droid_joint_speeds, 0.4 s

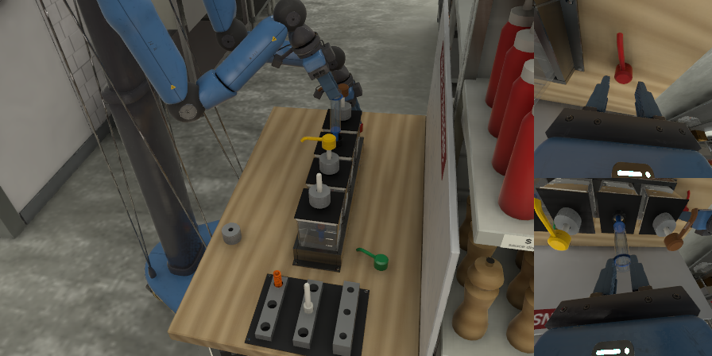R joints -28 8 120 -6 -104 11, 485 -23 318, 40 10 -91, -25 97 0, 26. L joints 6 3 78 1 -61 -1, 520 258 55, 34 3 -94, -8 100 0, 46. Torso joints 826. Base. Camera 656 -1042 920, -26 71 -65, 96 26 -10

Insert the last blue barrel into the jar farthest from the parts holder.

[0.00, -0.12, -0.18, 0.01, 0.30, 0.03, 0.86, 0.00, 0.00, 0.00, 0.00, 0.00, 0.00, 0.51, 0.000, 0.000, 0.000, 0.000]
